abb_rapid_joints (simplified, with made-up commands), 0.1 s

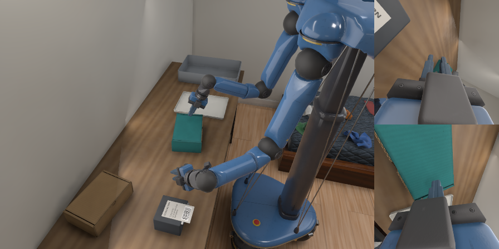R joints -22 9 102 -6 -89 -75, 545 -59 126, 40 4 -92, 91 9 40, 0. L joints 43 12 86 54 -88 5, 533 391 129, 63 -52 -58, 38 -44 81, 19. Torso joints 717. Base. Camera 354 1120 1004, 14 -77 -63, -98 -18 1
T_ROB_R: MoveAbsJ [-21.6,9.5,102.0,-6.4,-88.9,-75.1], v10, fine, tool0;
T_ROB_R: g_MoveTo 0.0;
T_ROB_L: MoveAbsJ [43.1,11.5,85.9,54.0,-88.5,4.7], v10, fine, tool0;
T_ROB_L: g_MoveTo 19.0;
Set_torso [717.4];
Set_base [0.0,0.0,0.0];

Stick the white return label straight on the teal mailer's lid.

T_ROB_R: MoveAbsJ [-21.8,9.4,101.9,-6.8,-88.6,-75.0], v20, fine, tool0;
T_ROB_L: MoveAbsJ [50.5,6.6,90.1,56.7,-85.7,5.8], v400, fine, tool0;
